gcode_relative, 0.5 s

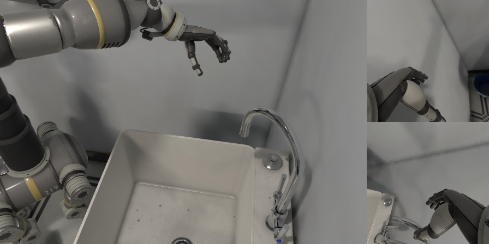R 535 -607 1253, 9 -62 -78, 100 6 7, 59, tips 12 4 105, 18 75 106, 3 75 105, -10 76 102, -23 77 91. L 530 -81 1190, 0 0 -100, -100 0 0, 81, tips 13 10 103, 18 -89 104, 3 -89 105, -11 -90 102, -24 -88 86. Camera 112 -1095 1733, 39 56 -73, 82 -57 0

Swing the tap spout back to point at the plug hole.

T1 G91 G1 X32.0 Y-45.9 Z-26.6 A-7.7 B-0.9 C0.2 S59.1
